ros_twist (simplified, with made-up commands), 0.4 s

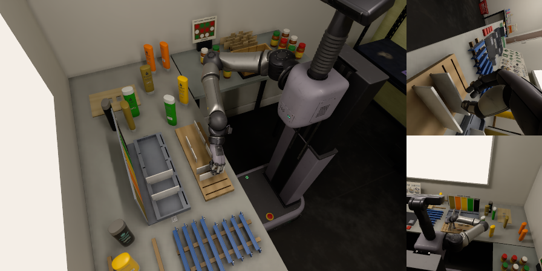R 438 29 67, 39 0 -92, 0 100 0, 14, tips 12 26 104, 20 53 105, 6 52 106, -9 34 55. Base. Camera 677 472 955, -24 -55 -80, -92 39 1

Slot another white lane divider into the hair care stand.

twist: {linear: {x: -0.003, y: 0.005, z: -0.066}, angular: {x: -0.02, y: 0.01, z: -0.02}}
gripper: {position: 0.014}
thumb: {thumb_x: 0.000, thumb_y: 0.000, thumb_z: 0.000}
index: {index_x: 0.000, index_y: 0.000, index_z: 0.000}
middle: {middle_x: 0.000, middle_y: 0.000, middle_z: 0.000}
ring: {ring_x: 0.000, ring_y: 0.000, ring_z: 0.000}
cmd_vel: {linear: {x: 0.000, y: 0.000}, angular: {z: 0.000}}
